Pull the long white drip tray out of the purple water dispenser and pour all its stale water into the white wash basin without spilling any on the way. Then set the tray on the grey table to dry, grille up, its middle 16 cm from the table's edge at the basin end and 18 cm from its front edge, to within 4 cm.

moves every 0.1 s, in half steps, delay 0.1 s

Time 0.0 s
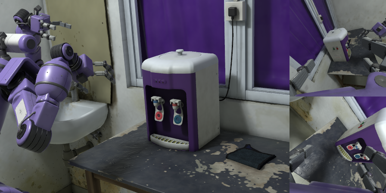C517 R442596630544569557589457483128e394614540 L394542707589530466462509408128e328594773

hold
R500496500e509504505 L500494500e490490503
R500482500e516498510 L499482498e472470509
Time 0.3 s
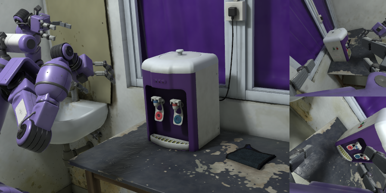C517 R442595630544569557589457483128e395614541 L394541707589530466462509408128e327593773

R500466500e513480507 L498466497e461450512
R499456498500500500500e510462503 L496456498502500499500e459438509
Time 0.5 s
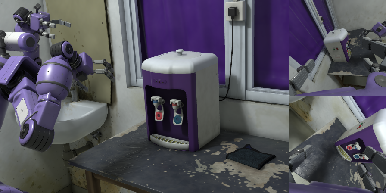C517 R442592630544569557589457483128e397612542 L394537707589530466462509408128e323588774

R499446498e513454500 L497446500e462432507
R500442500e516450500 L500442500e470432503
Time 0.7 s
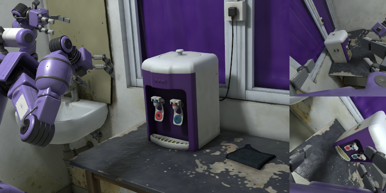C517 R442587630544569557589457483128e397610542 L393533707589530466462510408128e320584775

R500450500e511456501 L500450500e473440501
R500456500500500500500e508460501 L500456500e474448500
